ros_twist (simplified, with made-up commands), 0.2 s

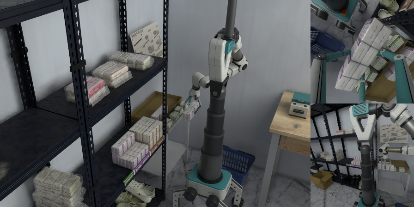R 260 -187 800, 19 -1 -98, 98 -1 19, 65, tips 0 -44 200, 31 19 199, -31 19 200. Base. Camera -543 1920 2117, 40 -77 -49, -89 -46 0

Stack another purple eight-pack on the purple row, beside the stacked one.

twist: {linear: {x: 0.000, y: -0.008, z: -0.001}, angular: {x: 0.01, y: 0.00, z: 0.00}}
gripper: {position: 0.050}
thumb: {thumb_x: 0.000, thumb_y: 0.000, thumb_z: 0.000}
index: {index_x: 0.000, index_y: 0.000, index_z: 0.000}
middle: {middle_x: 0.000, middle_y: 0.000, middle_z: 0.000}
cmd_vel: {linear: {x: 0.000, y: 0.093}, angular: {z: 0.00}}
